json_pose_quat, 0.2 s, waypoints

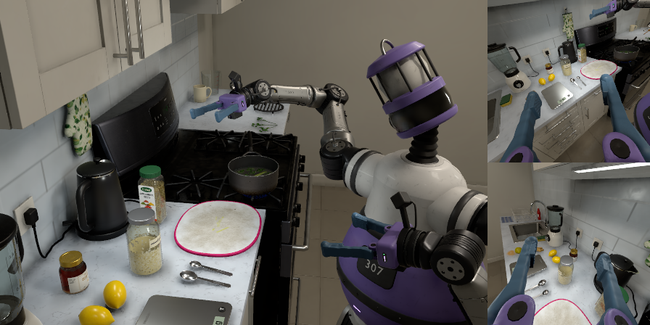R 356 -495 411, 98 14 -12, 12 -98 -16, 100. L 415 91 340, 21 -95 -22, -97 -24 8, 100. Camera 1011 585 828, -54 -74 -41, -81 59 0
{"right": {"position": [0.356, -0.495, 0.411], "rotation": [0.102, -0.750, 0.006, -0.654], "gripper": 0.100}, "left": {"position": [0.415, 0.091, 0.340], "rotation": [0.410, 0.628, -0.463, 0.473], "gripper": 0.100}}

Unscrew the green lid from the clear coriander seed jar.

{"right": {"position": [0.384, -0.494, 0.404], "rotation": [0.105, -0.739, 0.036, -0.665]}}
